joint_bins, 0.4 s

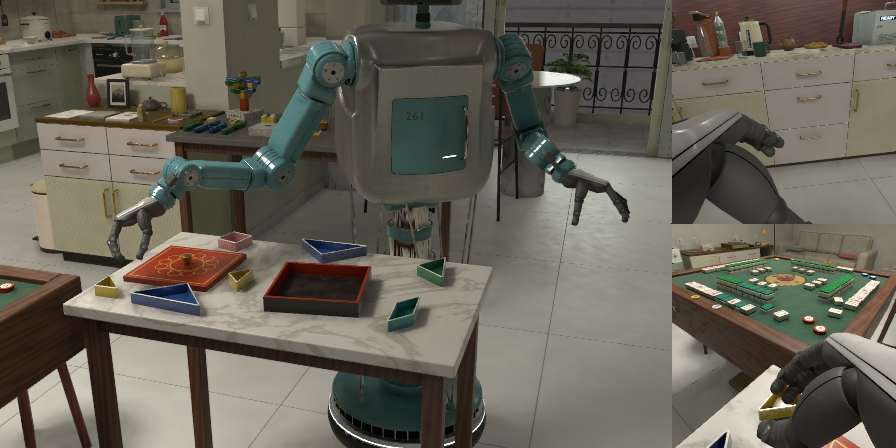R joints -9 22 62 92 16 -55 65, 250 -743 90, 60 -13 -79, -26 -96 -4, 28, tips 15 25 124, 24 68 125, 6 68 125. L joints -30 29 -3 138 -29 -69 113, 350 359 107, 61 -10 -78, -31 -94 -13, 96, tips 15 12 123, 21 -106 124, 4 -106 125. Torso joints 325. Base. Camera 1835 -655 668, -92 22 -32, 24 97 -1

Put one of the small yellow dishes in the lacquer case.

163 149 127 76 74 124 159 74 128 128 128 128 128 128 128 128 128 128 128 128 128 128 128 128 255 128 128 128 128 128 128 128 128 128 128 128 128 128
